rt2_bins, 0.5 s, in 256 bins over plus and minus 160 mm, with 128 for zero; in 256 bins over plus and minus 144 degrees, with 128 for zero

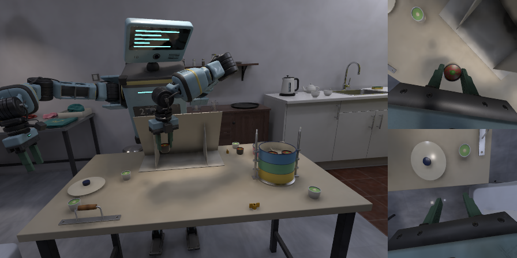R 561 -399 985, -2 14 -99, 99 14 0, 50. L 460 61 983, -13 -6 -99, -51 86 1, 39. Base. Camera 1261 148 1287, -96 5 -29, 6 100 -5

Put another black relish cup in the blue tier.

0 128 128 128 128 128 128 140 128 128 128 128 128 128 173 120 169 128
